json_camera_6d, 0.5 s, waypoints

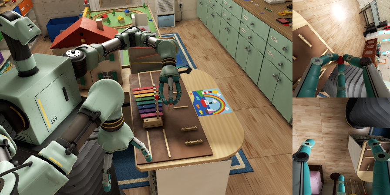R -74 187 713, 7 80 59, 35 -57 74, 142, tips 0 -82 147, 71 41 147, -71 41 147. L 100 15 1023, 2 96 -27, -4 -27 -96, 15, tips 0 14 146, 15 -8 146, -14 -8 146. Base. Camera 863, -7 -81 -59
{"right": {"position": [-0.074, 0.187, 0.713], "rotation": [-0.933, -0.155, 0.326, 0.354, -0.573, 0.740], "gripper": 0.142, "thumb": [0.000, -0.082, 0.147], "index": [0.071, 0.041, 0.147], "middle": [-0.071, 0.041, 0.147]}, "left": {"position": [0.100, 0.015, 1.023], "rotation": [0.999, -0.026, -0.035, -0.040, -0.267, -0.963], "gripper": 0.015, "thumb": [0.000, 0.014, 0.146], "index": [0.015, -0.008, 0.146], "middle": [-0.014, -0.008, 0.146]}, "base": [0.000, 0.000, 0.000]}

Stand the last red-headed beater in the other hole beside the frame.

{"right": {"position": [-0.074, 0.187, 0.713], "rotation": [-0.932, -0.155, 0.327, 0.354, -0.573, 0.739], "gripper": 0.142, "thumb": [0.000, -0.082, 0.147], "index": [0.071, 0.041, 0.147], "middle": [-0.071, 0.041, 0.147]}, "left": {"position": [-0.004, -0.035, 1.121], "rotation": [0.995, -0.011, -0.097, -0.068, -0.797, -0.600], "gripper": 0.001, "thumb": [0.000, -0.001, 0.138], "index": [-0.005, 0.002, 0.134], "middle": [0.007, 0.004, 0.134]}, "base": [0.000, 0.000, 0.000]}
